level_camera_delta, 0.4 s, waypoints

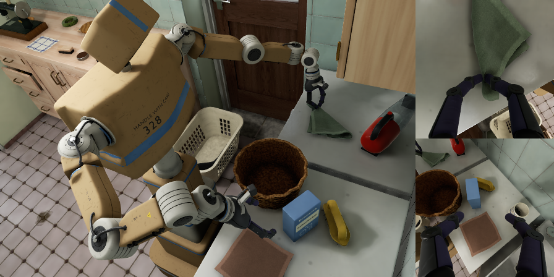R 1 808 420, 57 79 23, 37 0 -93, 78, tips 0 -48 146, 0 47 147. L 307 1087 1093, 13 96 -24, -88 0 -48, 0, tips 0 7 146, 0 -10 147. Camera 1139, -14 74 66, 98 18 0

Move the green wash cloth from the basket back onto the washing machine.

R500500500500500500501t500499500i500500500 L492517545504502503499t500477487i500534480
